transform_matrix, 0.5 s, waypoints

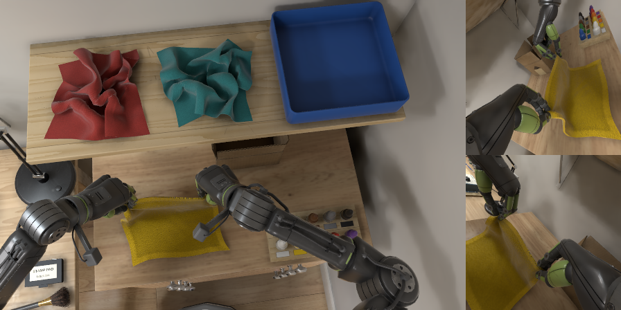R 498 -143 114, -1 15 -99, 94 35 4, 0, tips 15 38 125, 26 49 125, 7 51 126, -10 43 56, -22 42 51. L 513 50 117, 4 -2 -100, -51 86 -3, 0, tips 19 -44 122, 24 -59 125, 7 -53 124, -11 -43 56, -22 -42 51. Base. Camera 277 -144 1044, 31 -8 -95, -22 -98 1
right matrix: -0.348 0.937 -0.012 0.498 0.927 0.346 0.148 -0.143 0.142 0.040 -0.989 0.114; gripper: 0.000; thumb: 0.015 0.038 0.125; index: 0.026 0.049 0.125; middle: 0.007 0.051 0.126; ring: -0.010 0.043 0.056; little: -0.022 0.042 0.051
left matrix: -0.862 -0.506 0.041 0.513 -0.507 0.862 -0.016 0.050 -0.027 -0.035 -0.999 0.117; gripper: 0.000; thumb: 0.019 -0.044 0.122; index: 0.024 -0.059 0.125; middle: 0.007 -0.053 0.124; ring: -0.011 -0.043 0.056; little: -0.022 -0.042 0.051
base: 0.000 0.000 0.000

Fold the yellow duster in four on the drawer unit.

right matrix: -0.360 0.927 0.109 0.458 0.931 0.348 0.111 -0.143 0.065 0.142 -0.988 0.097; thumb: 0.019 0.072 0.109; index: 0.019 0.032 0.117; middle: 0.004 0.035 0.117
left matrix: -0.836 -0.526 0.156 0.474 -0.536 0.844 -0.021 0.050 -0.120 -0.101 -0.988 0.099; thumb: 0.019 -0.066 0.111; index: 0.021 -0.043 0.119; middle: 0.005 -0.043 0.118; little: -0.021 -0.041 0.051
